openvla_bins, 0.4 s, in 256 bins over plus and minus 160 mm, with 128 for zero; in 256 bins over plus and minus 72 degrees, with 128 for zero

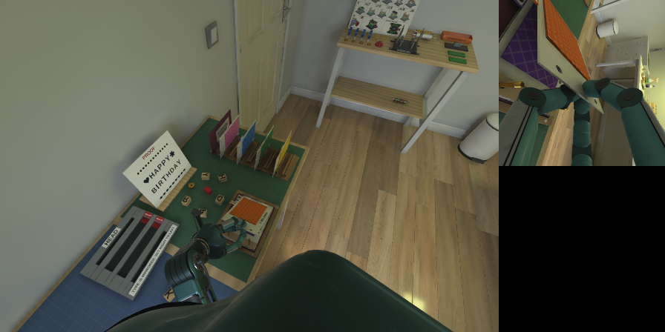R -24 188 701, 71 -15 69, 69 -4 -72, 0, tips 0 -6 151, 8 5 152, -5 3 151. Base. Head -52 52. Camera 768, 0 -62 -78

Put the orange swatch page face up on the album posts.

124 142 135 115 122 137 75 128 128 128 128 128 128 128 128 128 128 128 128 128 128
